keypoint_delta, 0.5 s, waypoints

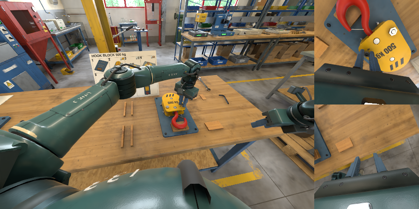R 417 346 250, 2 92 40, 100 -1 -4, 40. L 143 402 436, -2 100 0, -68 -1 73, 16. Base. Head 14 43. Camera 1339, 0 68 73, 100 0 0

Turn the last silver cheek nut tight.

R500500501 L500499500490500512510500490 B500500500
